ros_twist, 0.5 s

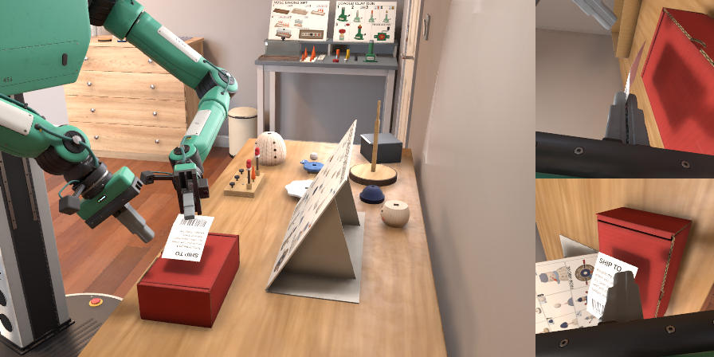R 629 -146 169, 48 37 -80, -63 -49 -60, 0. L 623 -22 152, 68 -71 -19, -8 19 -98, 0. Base. Camera 1270 -700 615, -52 77 -38, 83 56 0

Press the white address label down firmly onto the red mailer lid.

right_twist: {linear: {x: 0.000, y: 0.000, z: 0.000}, angular: {x: 0.00, y: 0.00, z: 0.00}}
right_gripper: {position: 0.000}
left_twist: {linear: {x: 0.000, y: -0.001, z: -0.020}, angular: {x: 0.01, y: -0.01, z: 0.00}}
left_gripper: {position: 0.000}
cmd_vel: {linear: {x: 0.000, y: 0.000}, angular: {z: 0.000}}
